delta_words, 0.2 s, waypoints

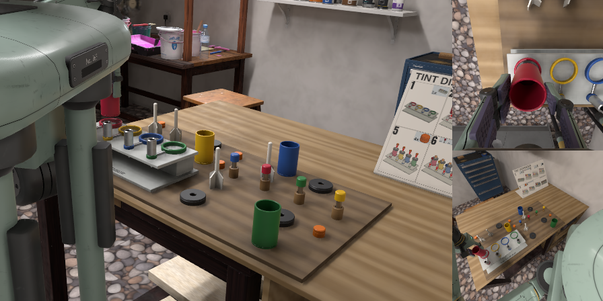R -292 322 1233, 0 100 0, 77 0 -64, 48. Base. Camera 498, 2 36 93, 100 -6 0

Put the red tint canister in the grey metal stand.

R down 27 near 1 tipaway 0 close 9 B500500500
